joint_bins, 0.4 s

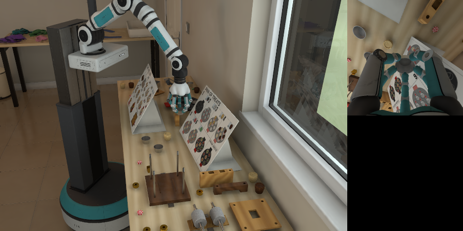R joints 7 48 89 0 42 -16, 650 -77 1019, 1 0 -100, 99 15 1, 42, tips 0 -29 146, 28 -10 146, 17 24 146, -17 23 146, -28 -9 146. Torso joints 872. Base. Camera 1280 -1492 1773, -38 80 -46, 91 42 0

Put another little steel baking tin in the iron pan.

96 115 153 128 116 168 44 128 128 128 128 128 128 128 128 128 128 128 128 128 128 128 128 128 128 128
